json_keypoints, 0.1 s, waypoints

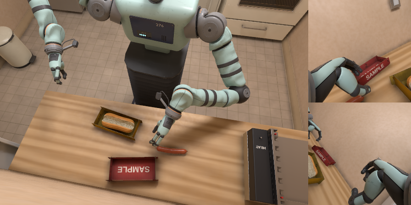R 419 -285 1052, 52 24 -82, 75 34 57, 29, tips 13 11 90, 13 68 91, 5 37 62. L 509 117 954, 31 -41 -86, -95 -10 -30, 39, tips 13 -14 104, 18 -66 105, 4 -65 105. Camera 704 181 1703, -41 -12 -90, -27 96 -1
{"right": {"points": [356.4, -313.9, 1150.7, 400.5, -293.1, 1038.4, 436.8, -276.4, 1066.3], "thumb": [12.6, 10.9, 90.5], "index": [13.1, 67.6, 91.1], "middle": [5.3, 36.9, 62.0]}, "left": {"points": [471.8, 166.5, 1056.6, 481.1, 114.5, 944.9, 537.4, 120.4, 962.5], "thumb": [12.7, -13.5, 104.3], "index": [17.7, -65.5, 105.2], "middle": [3.6, -65.3, 105.2]}}

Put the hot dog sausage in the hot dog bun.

{"right": {"points": [357.1, -313.7, 1150.8, 401.2, -293.1, 1038.5, 437.4, -276.5, 1066.3], "thumb": [12.6, 10.8, 90.5], "index": [13.1, 67.7, 91.1], "middle": [5.3, 37.0, 62.5]}, "left": {"points": [504.9, 257.0, 1048.0, 496.9, 199.7, 938.7, 554.9, 211.2, 944.6], "thumb": [12.8, -14.0, 104.3], "index": [17.6, -65.3, 105.1], "middle": [3.6, -64.5, 105.1]}}
